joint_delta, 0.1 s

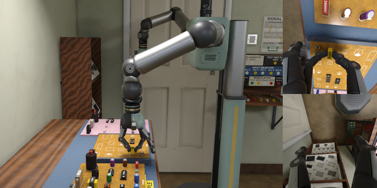R joints -18 119 15 128 -69 18 49, 391 -394 1023, 0 0 -100, 0 100 0, 126, tips 0 -75 145, 23 74 147, 0 74 147, -23 74 147. L joints 95 76 -122 86 -64 4 -78, 434 557 817, -2 -1 -100, 100 1 -2, 7, tips 0 13 144, 23 -78 145, 0 -11 146, -23 -78 145. Torso joints 746. Base. Camera 410 1599 1237, -1 -98 -19, -100 0 1

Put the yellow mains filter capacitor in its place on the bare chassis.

L495498499499506498501493t500491496i500500500m500513493r500500500 B500500500
